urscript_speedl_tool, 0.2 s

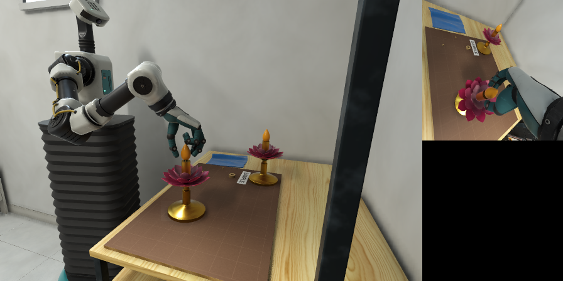R -72 205 637, -1 100 -1, 90 1 44, 36, tips 15 22 124, 24 72 125, 6 73 125, -10 40 65, -21 39 59. Base. Camera 407, 0 26 97, 100 -1 0

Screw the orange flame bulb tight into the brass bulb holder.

speedl(in_tool([-0.005, 0.003, 0.001, -0.01, 0.00, -1.66]), a=5)
rq_move(159)
set_thumb([0.000, 0.000, 0.000])
set_index([0.000, 0.000, 0.000])
set_middle([0.000, 0.000, 0.000])
set_ring([0.000, 0.000, 0.000])
set_little([0.000, 0.000, 0.000])
set_base([0.000, 0.000, 0.00])
